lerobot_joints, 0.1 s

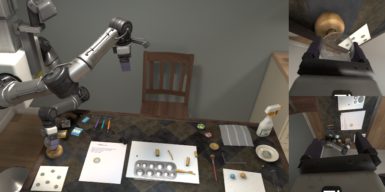R joints 115 20 -81 66 105 -105 -132, 591 -102 1330, 11 12 -99, 6 -99 -11, 94. L joints 34 -1 -92 117 -153 94 145, 179 -167 830, 8 -35 -93, 61 -72 32, 79. Torso joints 423. Base. Camera 721 -1174 1946, -3 80 -60, 100 6 2
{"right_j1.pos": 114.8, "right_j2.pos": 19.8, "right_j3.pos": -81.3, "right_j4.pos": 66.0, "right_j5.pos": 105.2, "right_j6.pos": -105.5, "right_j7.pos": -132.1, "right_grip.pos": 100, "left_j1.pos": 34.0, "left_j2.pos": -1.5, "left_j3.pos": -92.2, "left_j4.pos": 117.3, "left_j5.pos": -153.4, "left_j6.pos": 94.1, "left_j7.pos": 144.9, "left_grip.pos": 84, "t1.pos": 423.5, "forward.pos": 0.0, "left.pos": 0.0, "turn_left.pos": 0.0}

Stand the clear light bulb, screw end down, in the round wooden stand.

{"right_j1.pos": 114.8, "right_j2.pos": 19.8, "right_j3.pos": -81.3, "right_j4.pos": 66.0, "right_j5.pos": 105.2, "right_j6.pos": -105.5, "right_j7.pos": -132.1, "right_grip.pos": 100, "left_j1.pos": 33.7, "left_j2.pos": -1.2, "left_j3.pos": -92.5, "left_j4.pos": 116.8, "left_j5.pos": -153.8, "left_j6.pos": 93.2, "left_j7.pos": 144.6, "left_grip.pos": 78, "t1.pos": 423.5, "forward.pos": 0.0, "left.pos": 0.2, "turn_left.pos": 0.0}
